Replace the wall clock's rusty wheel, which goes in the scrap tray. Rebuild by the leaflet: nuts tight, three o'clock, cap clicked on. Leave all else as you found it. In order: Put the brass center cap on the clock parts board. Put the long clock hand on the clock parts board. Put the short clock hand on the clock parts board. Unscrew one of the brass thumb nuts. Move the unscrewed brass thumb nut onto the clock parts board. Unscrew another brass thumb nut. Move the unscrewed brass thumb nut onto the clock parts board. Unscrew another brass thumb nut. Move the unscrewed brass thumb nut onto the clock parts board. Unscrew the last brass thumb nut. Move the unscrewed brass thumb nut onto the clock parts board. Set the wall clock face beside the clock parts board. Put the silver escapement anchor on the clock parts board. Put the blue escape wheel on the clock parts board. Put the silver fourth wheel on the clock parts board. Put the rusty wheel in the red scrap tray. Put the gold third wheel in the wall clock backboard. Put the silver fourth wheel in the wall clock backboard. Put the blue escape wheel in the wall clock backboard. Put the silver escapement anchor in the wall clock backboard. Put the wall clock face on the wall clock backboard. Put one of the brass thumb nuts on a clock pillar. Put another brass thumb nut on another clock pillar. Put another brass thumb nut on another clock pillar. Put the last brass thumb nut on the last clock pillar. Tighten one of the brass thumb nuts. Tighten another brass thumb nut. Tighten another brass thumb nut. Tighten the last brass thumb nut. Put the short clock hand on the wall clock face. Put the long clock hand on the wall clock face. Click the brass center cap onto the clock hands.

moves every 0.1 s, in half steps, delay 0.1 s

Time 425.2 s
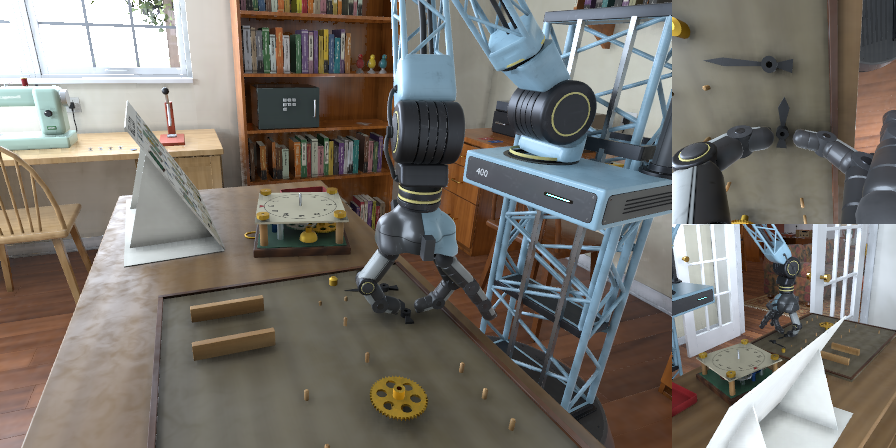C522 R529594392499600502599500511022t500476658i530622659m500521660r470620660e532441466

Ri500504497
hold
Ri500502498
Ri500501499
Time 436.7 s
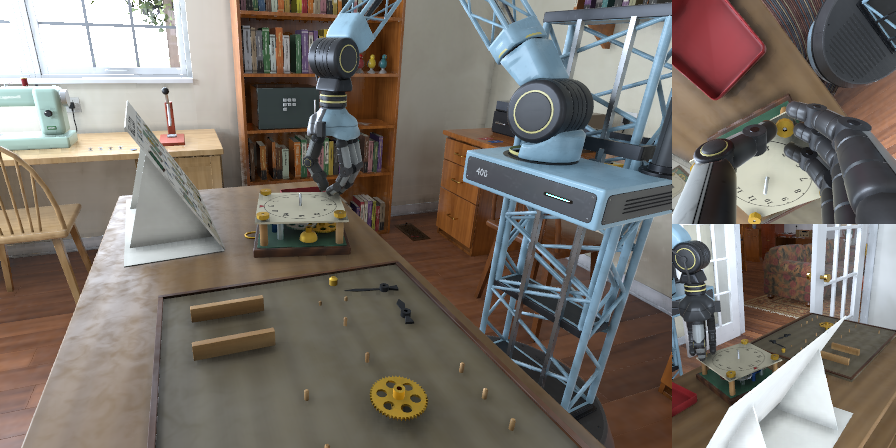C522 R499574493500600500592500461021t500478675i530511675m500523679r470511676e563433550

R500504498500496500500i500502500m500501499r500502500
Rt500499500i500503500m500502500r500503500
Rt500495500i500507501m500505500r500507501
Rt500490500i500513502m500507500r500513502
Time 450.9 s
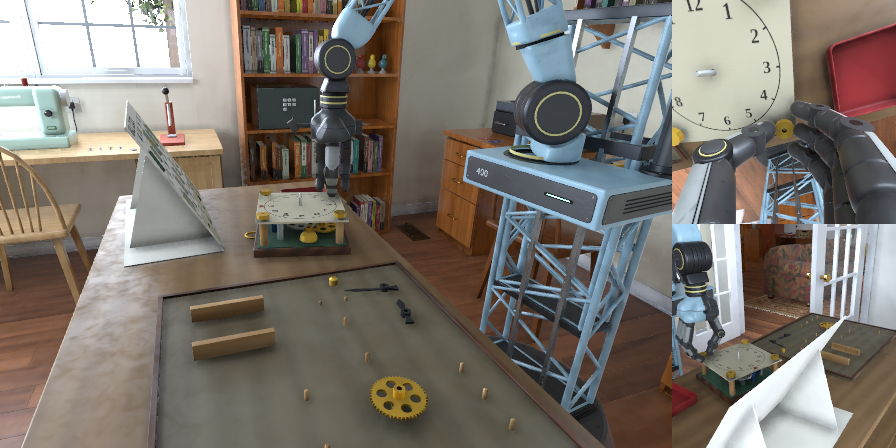C522 R499574492499600500493500600021t500478675i530516677m500522678r470517677e566416501

R498504500500398500500
R498504502498398500500
R498504502500396500500e528494538
R498504502500396500500
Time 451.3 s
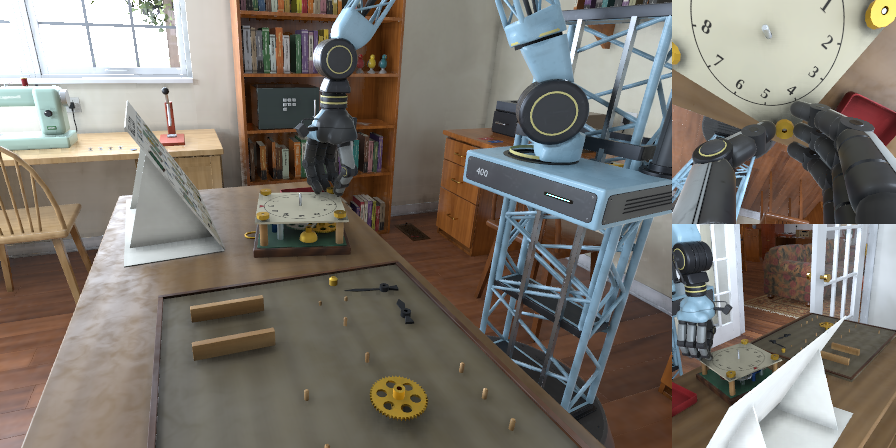C522 R499574492500600500430499571020t500478675i530516677m500522678r470516677e566416506

R498504502500398500500
R496504500500398498500
R496504500500396498500
R496504500500394500500e526498542
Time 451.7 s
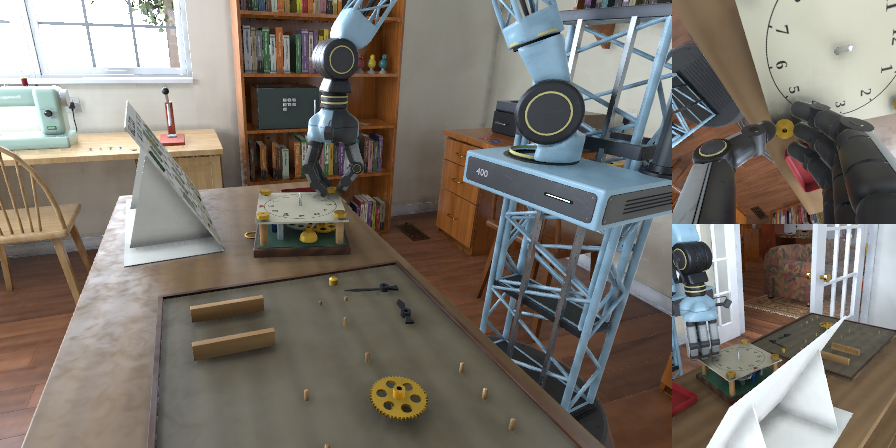C522 R499574492500600500400500508020t500478675i530516677m500522678r470516677e566418513

R498504500500394500500
R496504500500394500500
R496504500500394498500
R496504500500394498500e523504551
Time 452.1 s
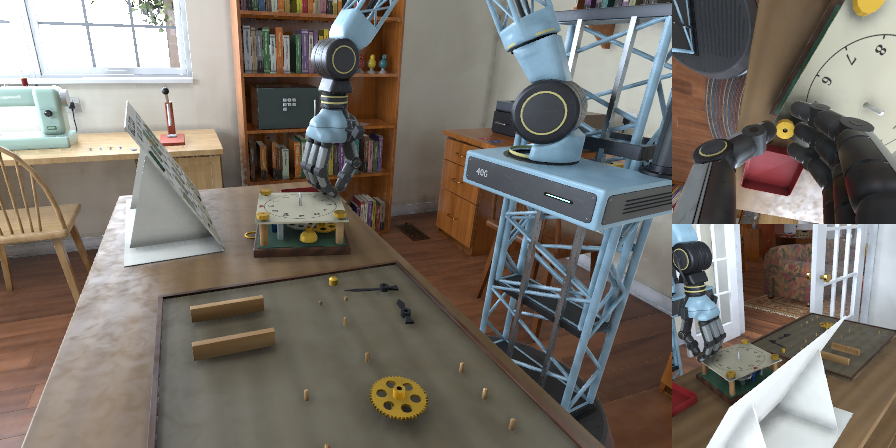C522 R499574493499600501427500431020t500478675i530516677m500522678r470516677e566420523

R496504498500394500500
R498504498498392500500
R498504498500390500500
R496506498500390498500i500499500m500493498e520518567
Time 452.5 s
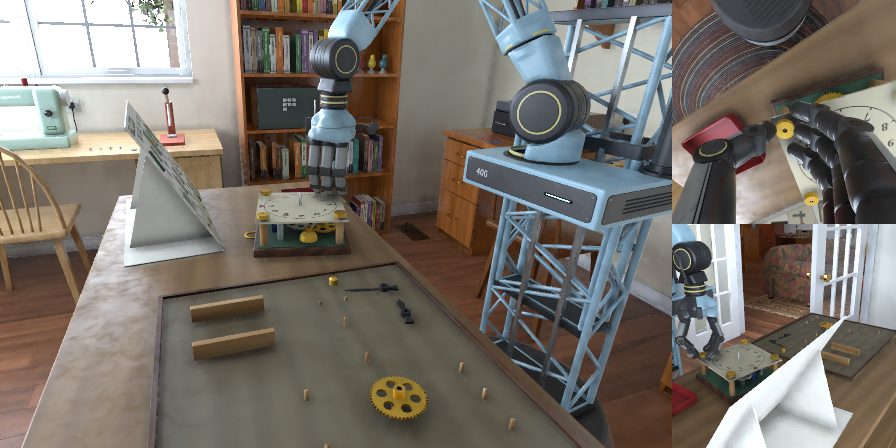C522 R499574493500600500494500400020t500478675i530516677m500522678r470516677e565424534

R496504498500390500500
R496504498500392500500
R498504498500392500500e520526569
R498504498500402498500t500503499m500496499
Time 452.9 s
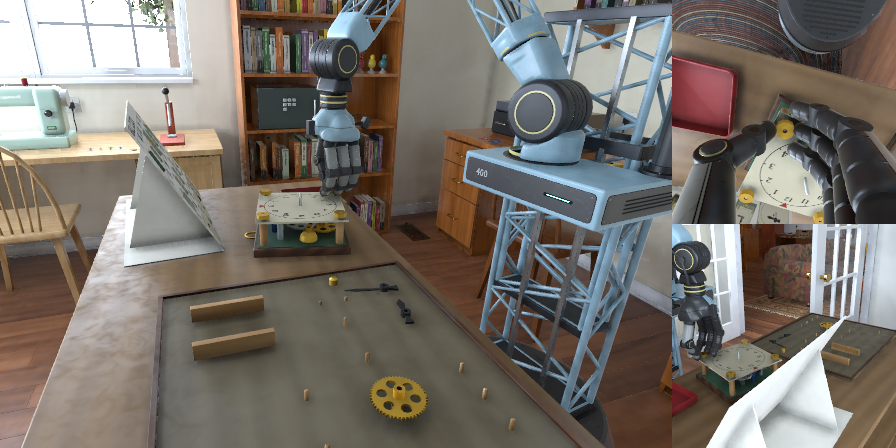C522 R499574493500600500557501418020t500478675i530515677m500522678r470516677e564430544

R498504500500420498500t500501500m500499500
R498504498500444500500t500499500i500501500m500501500r500501500
R498504498500472500500i500502500
Rt500499500m500501500r500502500
